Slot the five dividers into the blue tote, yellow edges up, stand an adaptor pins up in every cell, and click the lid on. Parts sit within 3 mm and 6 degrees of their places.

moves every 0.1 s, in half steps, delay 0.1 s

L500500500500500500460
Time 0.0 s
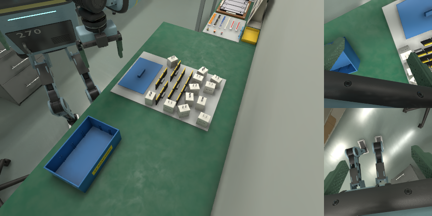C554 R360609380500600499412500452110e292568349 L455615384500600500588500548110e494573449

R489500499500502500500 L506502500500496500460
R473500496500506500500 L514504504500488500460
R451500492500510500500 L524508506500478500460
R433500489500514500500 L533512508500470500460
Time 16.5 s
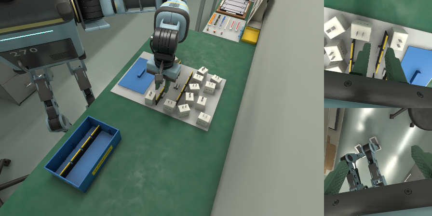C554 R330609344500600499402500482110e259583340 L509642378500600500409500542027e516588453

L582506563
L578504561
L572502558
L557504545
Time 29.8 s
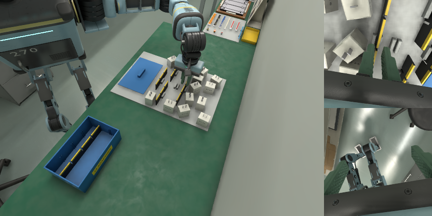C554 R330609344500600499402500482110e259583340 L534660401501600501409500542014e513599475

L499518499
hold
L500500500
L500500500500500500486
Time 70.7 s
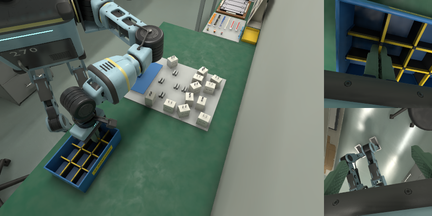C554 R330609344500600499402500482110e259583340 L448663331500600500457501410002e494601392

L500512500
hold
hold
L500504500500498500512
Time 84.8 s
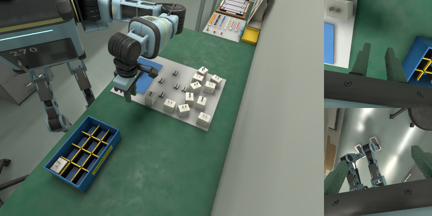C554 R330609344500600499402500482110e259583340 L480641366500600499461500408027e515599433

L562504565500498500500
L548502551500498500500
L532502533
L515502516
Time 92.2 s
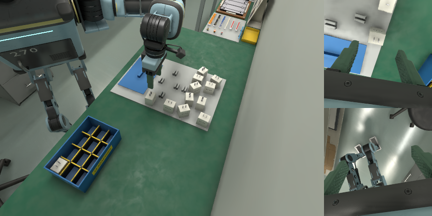C554 R330609344500600499402500482110e259583340 L498635380501600501463501407058e517597452

L476536509
L489518505
hold
hold
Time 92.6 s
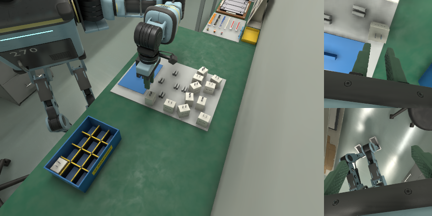C554 R330609344500600499402500482110e259583340 L494642382501600500463501407027e517598455

hold
L507488496500500500540
L514478495500500500540
L517472495500500500540
L519470493500500500540
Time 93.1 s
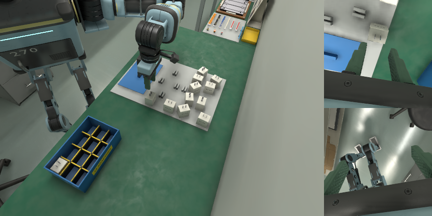C554 R330609344500600499402500482110e259583340 L496640381501600500463501407046e517598454

L517470492500500500539
L517472492
L517472492
L517472492
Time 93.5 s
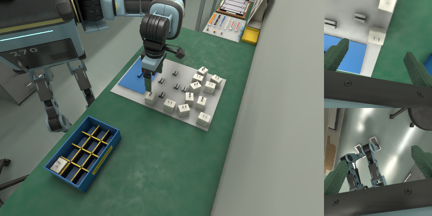C554 R330609344500600499402500482110e259583340 L499633380500600500463501407100e517596453

L517474495
L514476495
L509486497
hold
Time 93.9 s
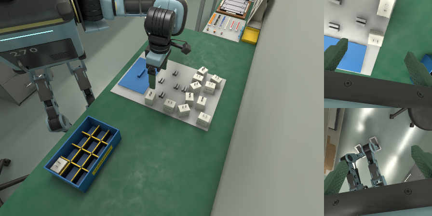C554 R330609344500600499402500482110e259583340 L503628378500600500463501407100e517595451

L500500500
hold
L499502501500500500460
L490516504500500500460
L480534508500500500460
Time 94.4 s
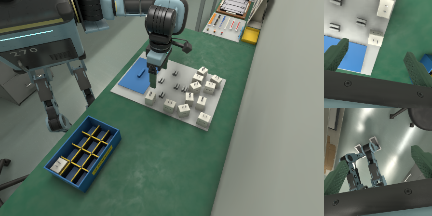C554 R330609344500600499402500482110e259583340 L503627378500600500463501407090e517595451

L470552512500500500460
L464560515500500500466
L467552512
L476536509
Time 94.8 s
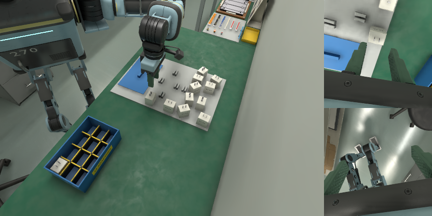C554 R330609344500600499402500482110e259583340 L497637381501600500463501407032e517598453

L489518505
hold
L500500500
hold
L500504500
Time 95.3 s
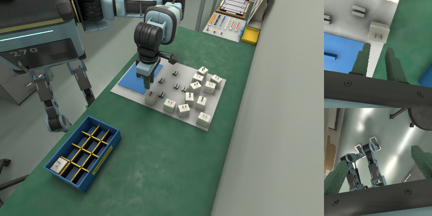C554 R330609344500600499402500482110e259583340 L494642382501600500463501407027e517599455

L501518499
L504534499
L504548499e500506506
L504554499e499506501
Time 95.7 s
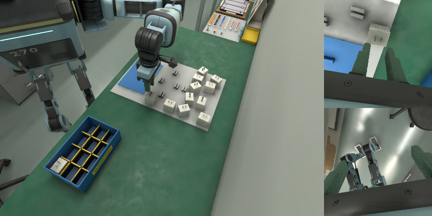C554 R330609344500600499402500482110e259583340 L495647382500600501463501407027e517600455

L501546499
L500534500
L500518500
hold
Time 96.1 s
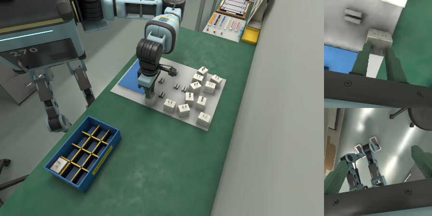C554 R330609344500600499402500482110e259583340 L495656382500600501463501407027e517602456

hold
L500500500500500500473
hold
hold
hold
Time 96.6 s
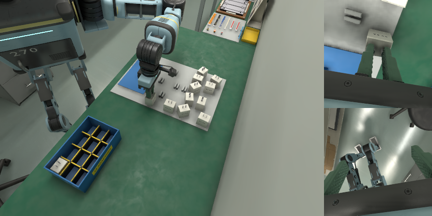C554 R330609344500600499402500482110e259583340 L495657382500600501463501407014e517602456

hold
hold
L500478500
L500452500
L500426500
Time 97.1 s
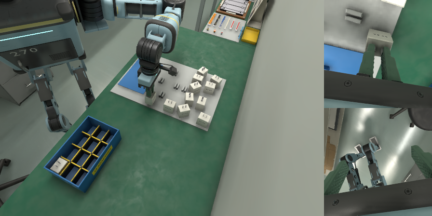C554 R330609344500600499402500482110e259583340 L495653382501600500463501407013e517602456

L497410497
L479414481
L457428461e501478435
L439458442501502501500e496480412
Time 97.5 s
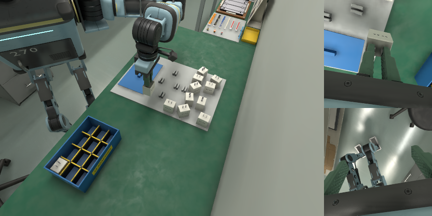C554 R330609344500600499402500482110e259583340 L492636379500600500463500407013e517598452

L428482431e489486399
L424498426500502500500e482494395
L422504425e478496402
L422506425499502501500
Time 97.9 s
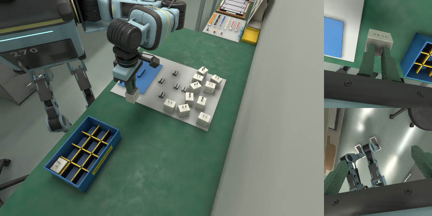C554 R330609344500600499402500482110e259583340 L476632364500600501461501408013e515595431

L424506426
L422508425500502500500
L422508425499502499500
L422506425499502499500
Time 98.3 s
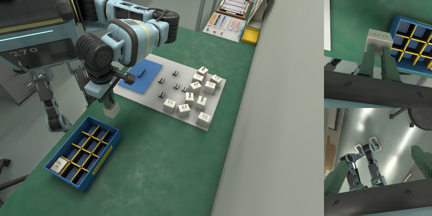C554 R330609344500600499402499482110e259583340 L459633347500600501460501408013e507594409

L424506426499502501500
L424506426499502501500
L424508426
L425506428499502499500e424492432
